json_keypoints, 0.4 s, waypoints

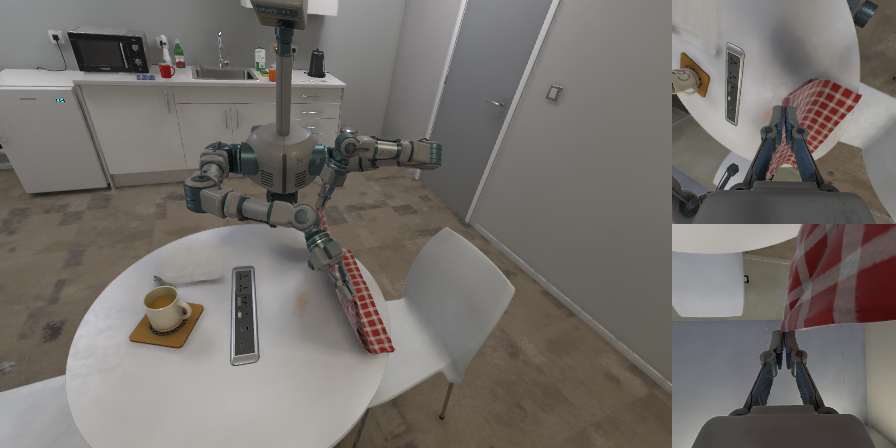R 733 127 983, 75 43 -51, -49 87 2, 2. L 325 116 982, 13 -35 -93, -33 87 -37, 2. Base. Camera 1241 -57 1562, -79 20 -57, 18 98 10
{"right": {"points": [643.5, 75.9, 1044.0, 738.5, 117.3, 982.4, 727.7, 136.8, 982.8]}, "left": {"points": [308.6, 157.8, 1093.0, 320.9, 126.1, 977.4, 328.4, 106.7, 985.7]}, "base": [0.0, 0.0, 0.000]}

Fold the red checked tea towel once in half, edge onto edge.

{"right": {"points": [654.0, 18.3, 993.2, 743.0, 41.8, 915.5, 734.5, 60.2, 914.0]}, "left": {"points": [323.6, 71.5, 1028.9, 327.5, 47.7, 910.9, 334.0, 29.6, 916.5]}, "base": [0.0, -0.1, 0.000]}
